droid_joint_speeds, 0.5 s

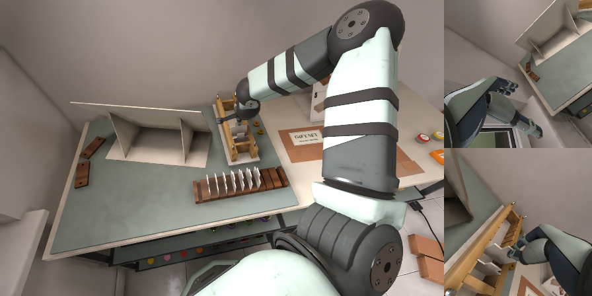R joints 137 33 15 112 42 20 0, 521 -359 153, 2 -10 -99, 88 -47 7, 0, tips 13 33 105, 15 44 106, 6 38 52, -8 36 47. L joints 162 -11 -64 124 -63 -23 -30, 390 342 351, -1 0 -100, -97 25 1, 81, tips 13 10 103, 18 -89 104, 3 -89 105, -11 -90 102. Torso joints 747. Base. Head -31 53. Camera 117 -38 672, 51 -31 -80, -51 -86 0

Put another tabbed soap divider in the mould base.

[-0.20, 0.11, -0.02, -0.05, -0.19, 0.16, -0.07, 1.00, 0.000, 0.000, 0.000, 0.000, 0.000, 0.000, 0.000, 0.000, 0.000, 0.000, 0.000, 0.000, 0.00, 0.00, 0.00, 0.00, 0.00, 0.00, 0.00, 0.00, 0.000, 0.000, 0.000, 0.000, 0.000, 0.000, 0.000, 0.000, 0.000, 0.000, 0.000, 0.000, 0.000, 0.000, 0.000, 0.000, 0.00, 0.00]
